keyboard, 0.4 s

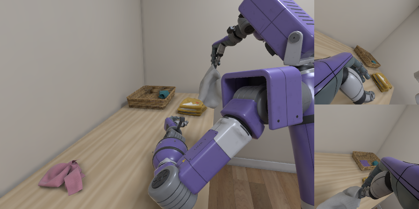R 276 124 1023, -20 98 9, -43 -17 89, 0, tips 14 41 125, 19 54 126, 4 50 126, -12 47 122. L 108 382 926, 66 16 73, 73 7 -68, 30, tips 15 -24 124, 21 -69 125, 4 -70 125, -12 -70 122. Base. Camera 1333, -1 30 95, 100 3 0

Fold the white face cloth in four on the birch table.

-
